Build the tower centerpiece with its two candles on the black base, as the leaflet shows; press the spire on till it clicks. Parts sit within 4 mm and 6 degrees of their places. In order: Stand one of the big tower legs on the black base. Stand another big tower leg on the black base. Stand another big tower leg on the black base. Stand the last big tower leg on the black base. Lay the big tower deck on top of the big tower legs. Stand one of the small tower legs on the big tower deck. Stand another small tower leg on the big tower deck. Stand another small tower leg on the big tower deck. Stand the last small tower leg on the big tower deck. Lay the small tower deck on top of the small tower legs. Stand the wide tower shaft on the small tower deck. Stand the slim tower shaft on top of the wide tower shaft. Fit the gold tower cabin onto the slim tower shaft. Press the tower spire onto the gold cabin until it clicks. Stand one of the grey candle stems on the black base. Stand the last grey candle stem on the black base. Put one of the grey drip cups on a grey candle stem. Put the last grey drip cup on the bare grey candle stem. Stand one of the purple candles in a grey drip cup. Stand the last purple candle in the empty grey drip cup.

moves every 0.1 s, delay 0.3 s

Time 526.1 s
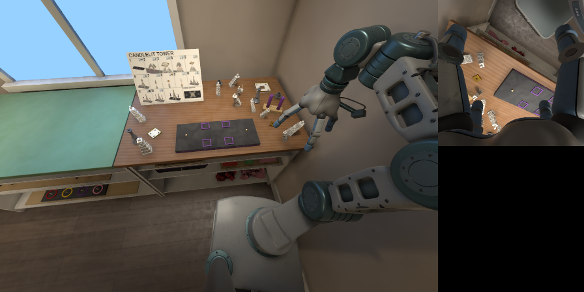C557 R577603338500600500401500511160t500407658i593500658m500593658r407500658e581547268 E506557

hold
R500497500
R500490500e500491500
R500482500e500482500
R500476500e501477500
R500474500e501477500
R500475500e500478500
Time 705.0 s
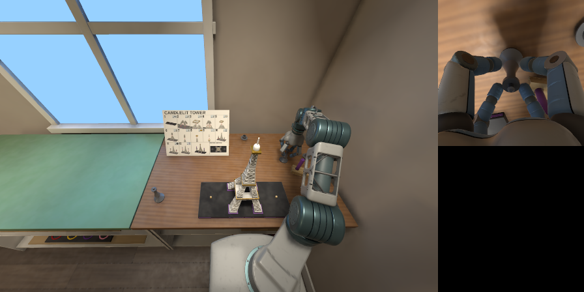C545 R607669404500600500550500414041t500470657i530500657m500530657r470500658e587579340 E500545

Rt500511500i488500500m500488500r511500500
Rt500504498i494500497m500494497r507500497
Rt500515492i477500487m500477487r524500486
Rt500527481i461500469m500461469r540500468
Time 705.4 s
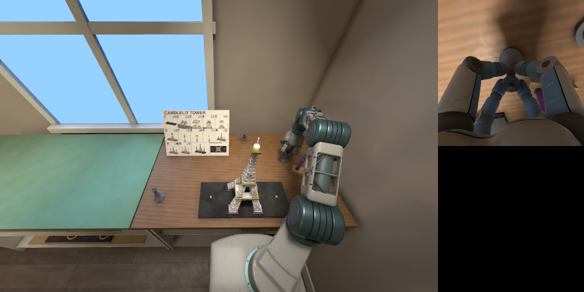C545 R607669404500600500550500414016t500483657i518500658m500518657r483500658e587579340 E500545

R500499500t500533475i453500457m500454458r547500456
R500496500t500532476i454500458
R500492500i455500458
R500487500t500531477
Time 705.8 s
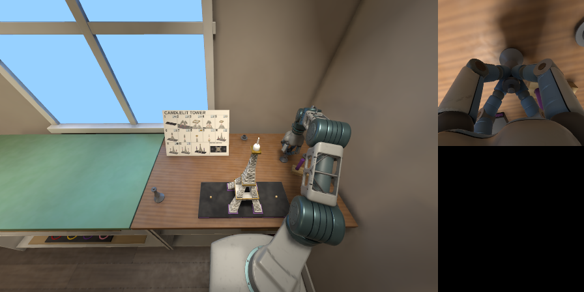C545 R607669404500600500550500414007t500487655i514500655m500513655r487500656e587579340 E500545

R500486500
R500490500
hold
hold
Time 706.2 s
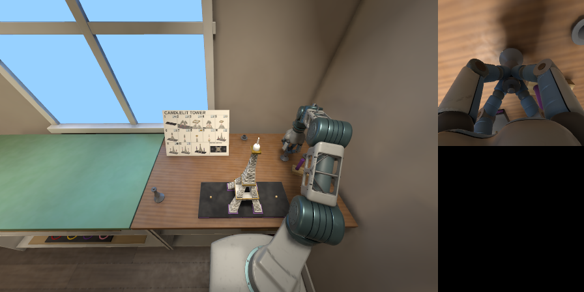C545 R607664404500600500550500414007t500487655i514500655m500513655r487500656e587577339 E500545

hold
R499491498500496500500
R496483493500492500500
R490483480500485500500
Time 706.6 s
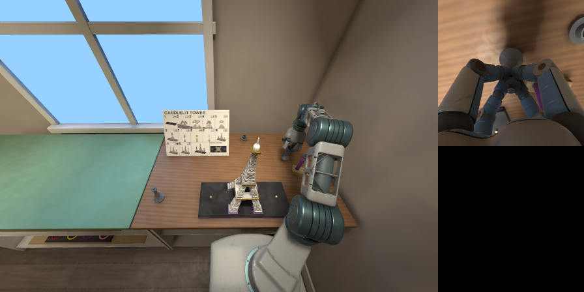C545 R607663404500600500550500414007t500487655i514500655m500513655r487500656e587577339 E500545

R484489467500479500500
R480494457499476500500
R478498453499474500500
R477499453499473500500
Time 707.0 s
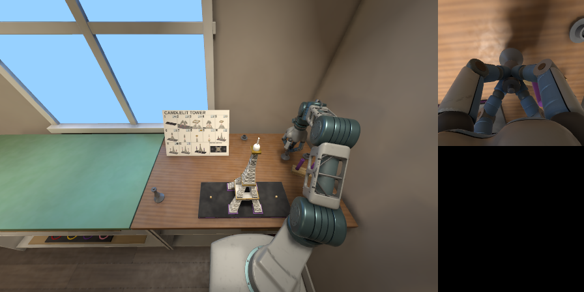C545 R602657394500600500570500429007t500487655i514500655m500513655r487500656e585569330 E500545

R478499453499473500500
R477500453499473500500
R477500453499473500500e497487459
R477500453499474501500
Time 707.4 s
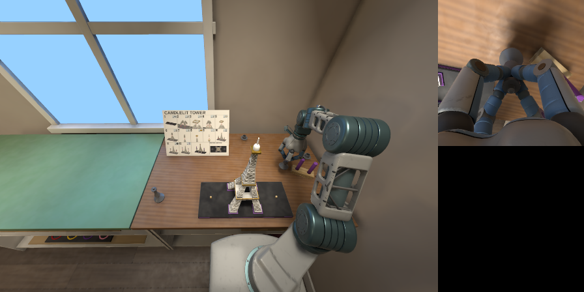C545 R594657376501600500590499457007t500487655i514500655m500513655r487500656e581559313 E500545

R478500453499474501500
R478500456498474500500
R479499458498475500500
R482500463499479501500
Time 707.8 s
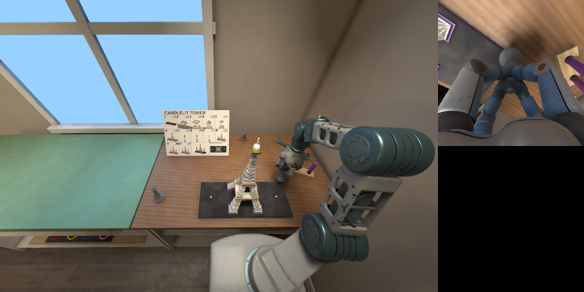C545 R584657356501600500600499496007t500487655i514500655m500513655r487500656e580553295 E500545

R486501470499483501500
R490505480499488500500
R494507489499493500500
R498505495
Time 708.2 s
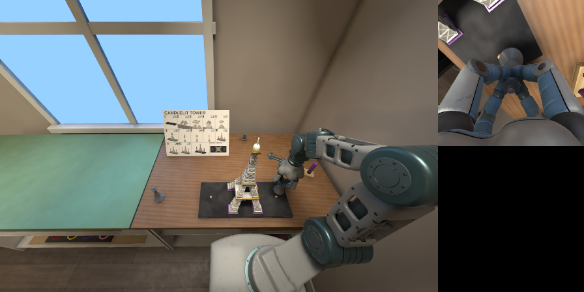C545 R576657340501600500596499528007t500487655i514500655m500513655r487500656e579551281 E500545

hold
R500500500
hold
hold
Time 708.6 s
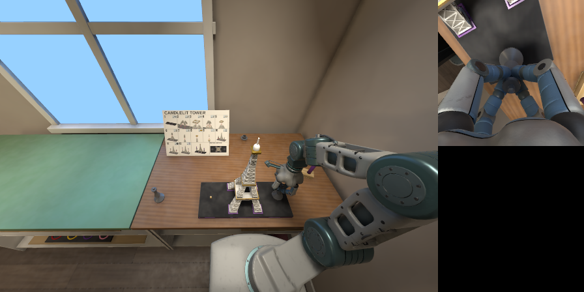C545 R575659337502600499594499534007t500487655i514500655m500513655r487500656e579551280 E500545

hold
R499501500
R499502500
R499503500
R500503500
R500504500
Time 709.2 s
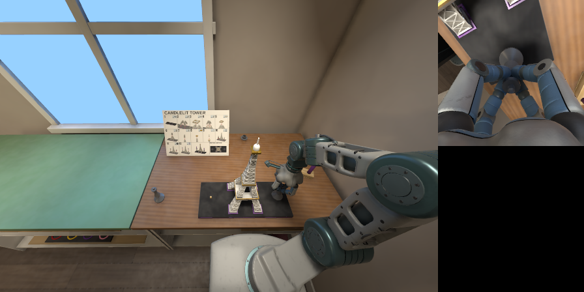C545 R575660337501600499594499534007t500487655i514500655m500513655r487500656e579551280 E500545

R500505500
R500506500
R500506500
R500505500
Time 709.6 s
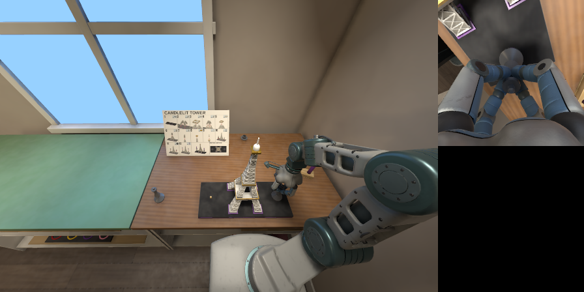C545 R575661337501600499594499534007t500487655i514500655m500513655r487500656e579551281 E500545

R500505500e503503502
hold
hold
hold
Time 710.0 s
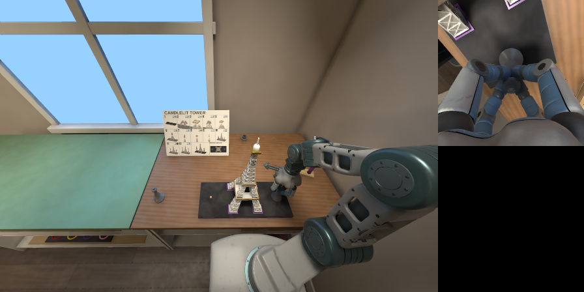C545 R575664337502600499594499534007t500487655i514500655m500513655r487500656e579552283 E500545

hold
Rt500524484i463499470m500464471r538499469
Rt500509495i486500492m500486492r515500491
Rt500499500i501500500m500501500r499500500
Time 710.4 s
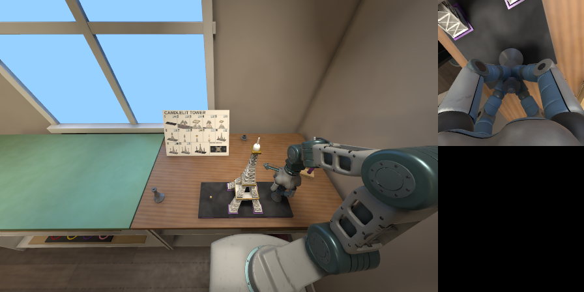C545 R575664337501600499594499534007t500487655i514500655m500513655r487500656e579552283 E500545

Rt500497500i503500500m500503500r497500500
Rt500495500i505500500m500505500r495500500
Rt500486501i513500500m500513500r485500500
Ri513500501m500513501r485500501
Rt500491502i509500502r490500501
Ri504500501m500504501
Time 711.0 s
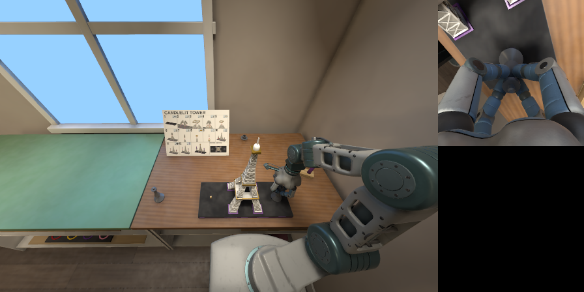C545 R575664337501600499594499534017t500482655i518500656m500518656r483500656e580552283 E500545

hold
R500498500
R500489500
R500478500t500497500i503500500m500503500r497500500
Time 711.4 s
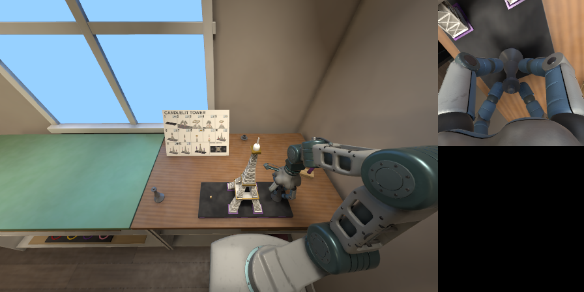C545 R575664337501600499594499534040t500471658i529500657m500529657r471500657e580552283 E500545

R500465499500498500500
R498457496500495500500
R492460482499486500500
R484469466499478500500
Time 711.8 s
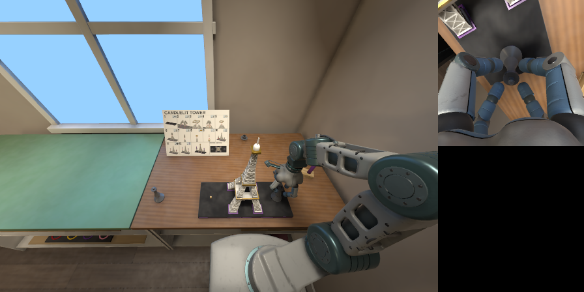C545 R575655337501600500594499535043t500468658i531500657m500531657r469500657e580551276 E500545

R478480456499474501500
R475489453499473501500
R471495455499473500500e522505471
R465499457499474500500e523502485
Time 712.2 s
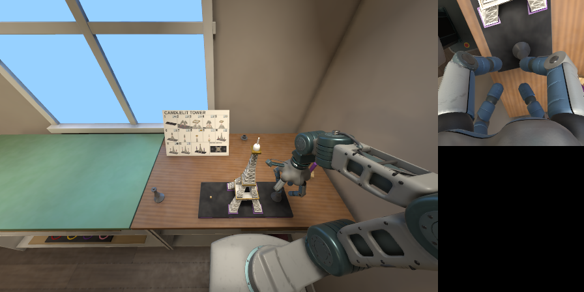C545 R567641322501600500577499563045t500468658i532500657m500532657r468500657e584552259 E500545

R459500461498474501500
R455501468498473501500
R450501478498473501500
R447501484499473501500
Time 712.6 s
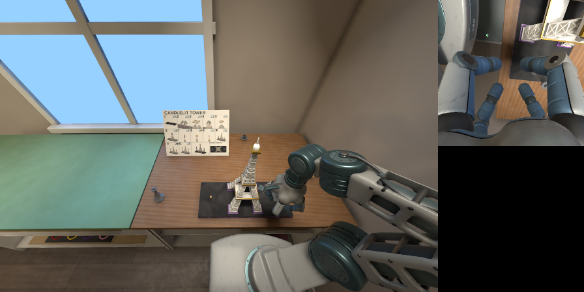C545 R554640307501600501552499585045t500468658i532500657m500532657r468500657e595555252 E500545

R445500493499473501500
R444500500499473501500
R444501507499473501500e459495549
R445501513499474501500e456497546
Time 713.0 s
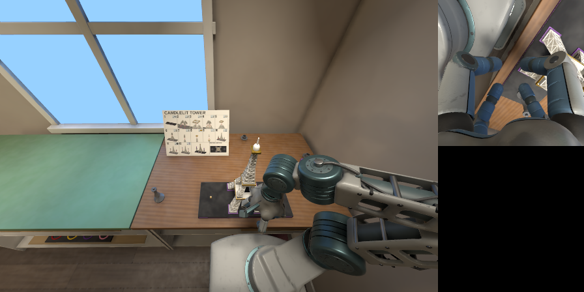C545 R533640300501600500515500599045t500468658i532500657m500532657r468500657e594553270 E500545

R447500517500474501500
R448500518500474501500
R449500518500474501500
R448501520501473501500
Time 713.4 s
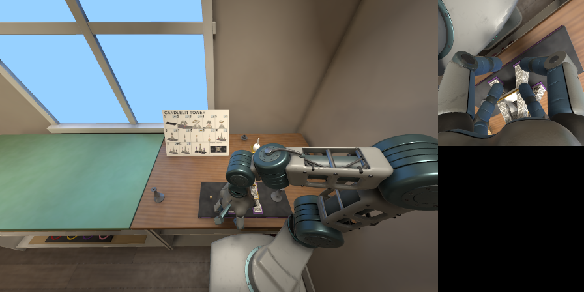C545 R507640306501600499471501596045t500468658i532500657m500532657r468500657e575551288 E500545

R448501520501473501500
R449500519501474501500
R449500520501474501500
R449500520500474501500
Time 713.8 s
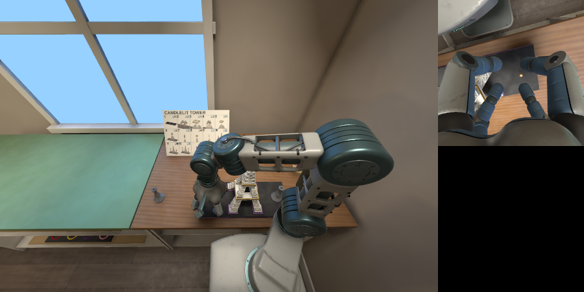C545 R487640313501600499440501580045t500468658i532500657m500532657r468500657e553551298 E500545

R448500520500474501500
R449500520501474501500
R449500520501474501500
R449501520501474501500
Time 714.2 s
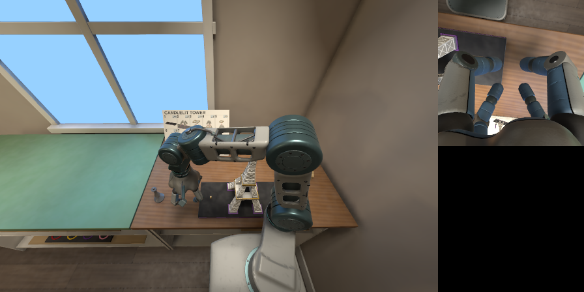C545 R462640322501600499412501547045t500468658i532500657m500532657r468500657e532555305 E500545

R449502520501474501500
R449504520501474501500
R452511519501474501500e454525512
R457518517501475501500
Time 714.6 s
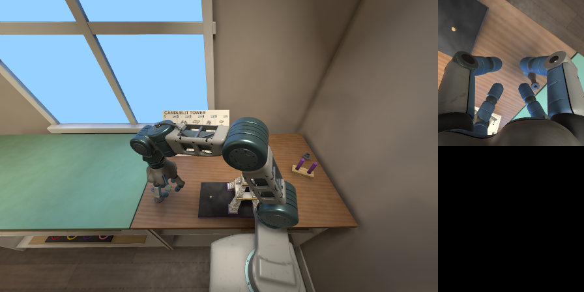C545 R440640331501600499400501510045t500468658i532500657m500532657r468500657e511562311 E500545

R466522514501479501500
R474523510501483501500
R485522506501488501500
R494518503500492501500
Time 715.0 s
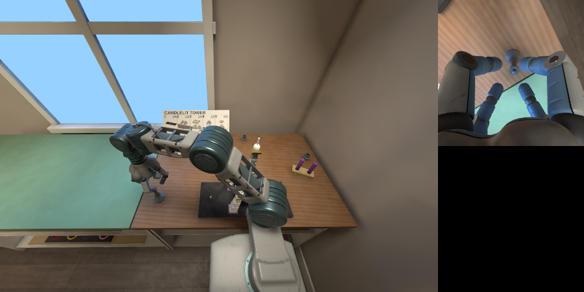C545 R423648337501600500403501476045t500468658i532500657m500532657r468500657e493572316 E500545

R499510501
hold
hold
hold
